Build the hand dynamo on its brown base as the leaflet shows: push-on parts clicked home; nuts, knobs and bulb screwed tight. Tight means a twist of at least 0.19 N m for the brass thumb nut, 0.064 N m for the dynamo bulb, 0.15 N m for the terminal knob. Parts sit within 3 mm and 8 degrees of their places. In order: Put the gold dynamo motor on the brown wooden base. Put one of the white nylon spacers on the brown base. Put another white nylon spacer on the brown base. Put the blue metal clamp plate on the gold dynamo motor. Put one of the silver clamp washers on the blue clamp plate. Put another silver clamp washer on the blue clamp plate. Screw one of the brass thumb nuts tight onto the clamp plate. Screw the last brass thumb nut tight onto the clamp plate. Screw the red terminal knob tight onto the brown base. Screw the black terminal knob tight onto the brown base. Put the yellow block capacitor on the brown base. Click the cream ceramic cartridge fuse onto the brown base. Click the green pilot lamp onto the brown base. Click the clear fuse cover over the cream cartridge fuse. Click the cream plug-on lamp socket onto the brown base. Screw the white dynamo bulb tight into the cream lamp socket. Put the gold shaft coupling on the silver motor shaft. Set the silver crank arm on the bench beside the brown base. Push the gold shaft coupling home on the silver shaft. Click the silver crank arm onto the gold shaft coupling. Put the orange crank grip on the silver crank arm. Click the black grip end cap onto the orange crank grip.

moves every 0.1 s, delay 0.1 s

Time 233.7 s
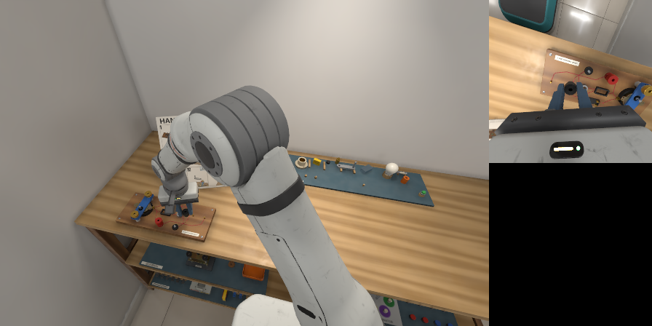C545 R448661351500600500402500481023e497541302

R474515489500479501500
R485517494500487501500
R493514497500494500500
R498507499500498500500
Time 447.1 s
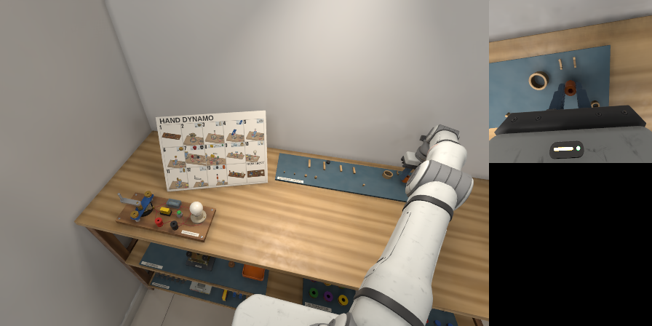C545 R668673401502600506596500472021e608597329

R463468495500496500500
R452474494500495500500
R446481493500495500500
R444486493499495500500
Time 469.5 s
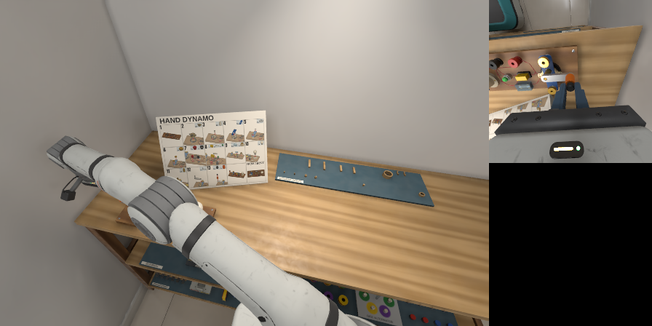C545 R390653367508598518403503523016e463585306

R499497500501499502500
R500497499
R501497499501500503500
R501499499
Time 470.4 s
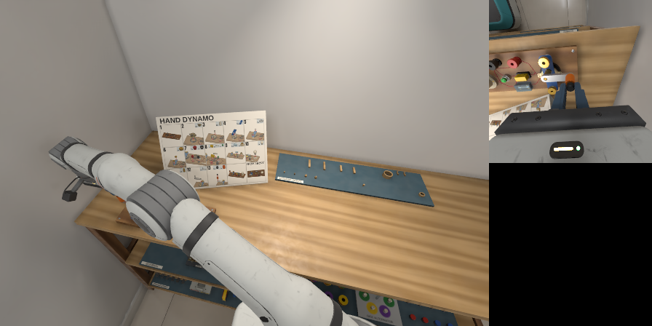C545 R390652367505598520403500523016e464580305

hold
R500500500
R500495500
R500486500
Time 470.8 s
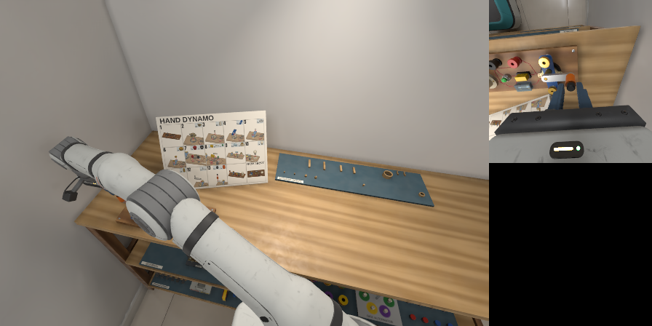C545 R391652367505598520403500523024e464580305

R502475499
R507466498498500501500
R516460497495500502500
R526457496492500502500
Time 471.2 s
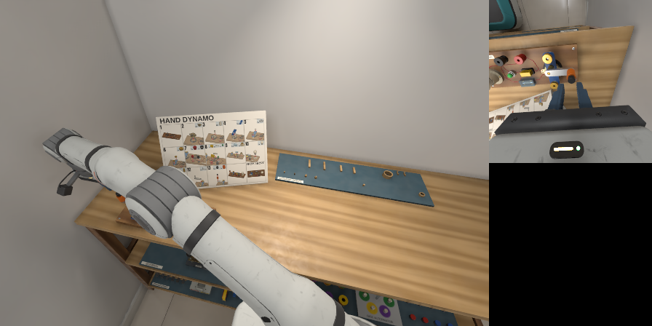C545 R392644366504598519403500523024e466576305

R532457495490500502500
R532459494489500502500
R527466494491500502500
R519476496493500501500
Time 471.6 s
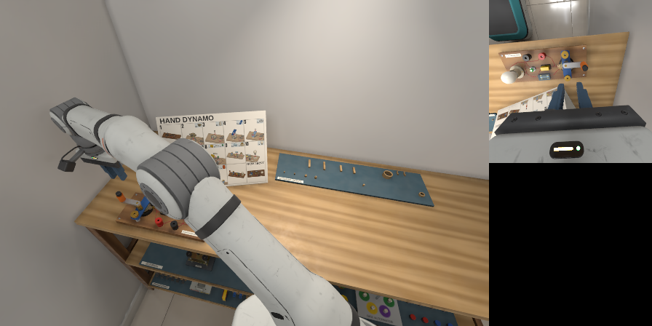C545 R403627364501600507403499523024e476561305

R511486498
hold
hold
R500500499
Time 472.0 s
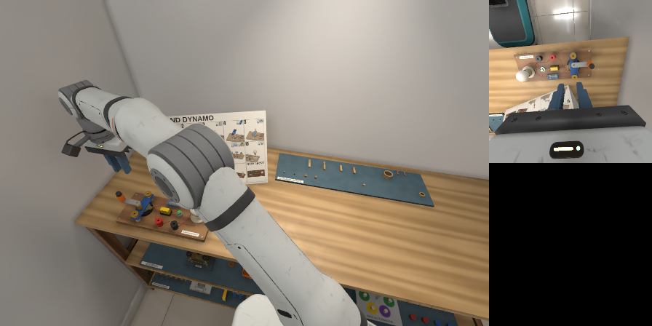C545 R409620363500600500403500523024e480556305

hold
hold
hold
hold
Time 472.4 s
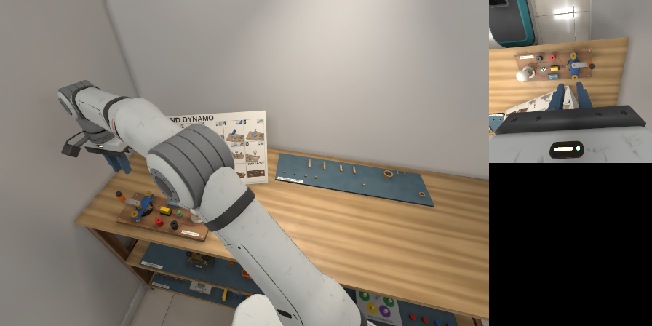C545 R409620363500600500403500523024e480556305

hold
hold
hold
hold
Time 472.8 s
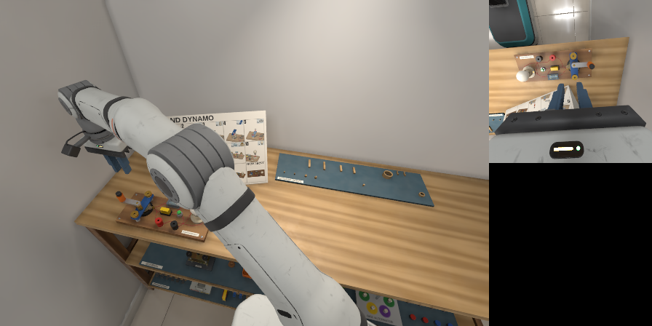C545 R409620363500600500403500523024e480556305

done
